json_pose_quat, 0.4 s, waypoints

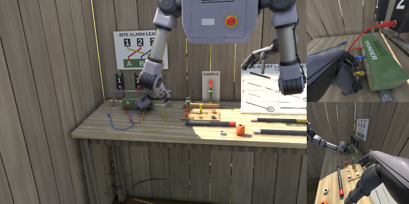R 298 -123 304, -41 32 -85, 52 85 7, 96, tips 15 -12 123, 26 105 124, 5 106 125, -16 106 122, -40 102 103. L 323 513 20, 48 9 -87, 35 -93 9, 1, tips 15 -34 108, 22 -55 109, 5 -44 64, -12 -42 57, -28 -40 52. Base. Camera -1261 -185 696, 87 35 -34, 35 -93 -6
{"right": {"position": [0.298, -0.123, 0.304], "rotation": [0.249, -0.249, -0.930, -0.106], "gripper": 0.096, "thumb": [0.015, -0.012, 0.123], "index": [0.026, 0.105, 0.124], "middle": [0.005, 0.106, 0.125], "ring": [-0.016, 0.106, 0.122], "little": [-0.040, 0.102, 0.103]}, "left": {"position": [0.323, 0.513, 0.020], "rotation": [0.000, 0.950, 0.182, 0.255], "gripper": 0.001, "thumb": [0.015, -0.034, 0.108], "index": [0.022, -0.055, 0.109], "middle": [0.005, -0.044, 0.064], "ring": [-0.012, -0.042, 0.057], "little": [-0.028, -0.040, 0.052]}, "base": [0.000, 0.000, 0.000]}

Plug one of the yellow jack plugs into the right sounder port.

{"left": {"position": [0.330, 0.512, 0.021], "rotation": [-0.006, 0.945, 0.206, 0.255], "gripper": 0.000, "thumb": [0.017, -0.045, 0.103], "index": [0.021, -0.044, 0.104], "middle": [0.005, -0.045, 0.064], "ring": [-0.011, -0.041, 0.057]}}
